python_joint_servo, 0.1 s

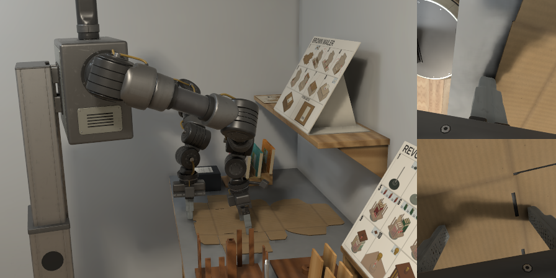R joints 70 2 -114 72 -59 -20 -8, 510 -54 16, 15 -3 -99, -20 -98 0, 109. L joints 69 12 -118 102 -58 -26 76, 356 86 18, -1 -6 -100, 98 -20 0, 0. Torso joints 851. Base. Camera -111 -1597 711, 30 93 -23, 95 -31 -3
right.servo_j([1.221, 0.032, -1.991, 1.251, -1.034, -0.353, -0.136])
right.gripper.move(0.109)
left.servo_j([1.197, 0.203, -2.064, 1.784, -1.012, -0.457, 1.323])
left.gripper.move(0.000)
torso.move(0.851)
base.move(0.000, 0.000, 0.000)

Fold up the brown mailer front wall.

right.servo_j([1.202, 0.026, -2.002, 1.218, -1.016, -0.341, -0.160])
right.gripper.move(0.110)
left.servo_j([1.198, 0.280, -2.046, 1.852, -0.923, -0.520, 1.256])
torso.move(0.850)
